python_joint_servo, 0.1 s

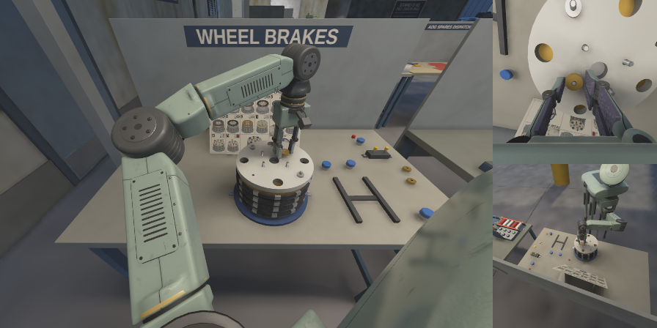R joints 5 112 76 88 68 103 100, 539 -409 182, 0 0 -100, 30 95 0, 35. Torso joints 618. Base. Head -34 40. Camera 226 -48 507, 63 -43 -64, -56 -83 0
arm.servo_j([0.079, 1.959, 1.333, 1.531, 1.182, 1.805, 1.742])
arm.gripper.move(0.035)
torso.move(0.618)
base.move(0.000, 0.000, 0.000)
head.move(-0.599, 0.699)

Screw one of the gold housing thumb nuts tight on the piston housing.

arm.servo_j([0.086, 1.945, 1.319, 1.529, 1.197, 1.819, 1.875])
arm.gripper.move(0.017)
head.move(-0.598, 0.699)
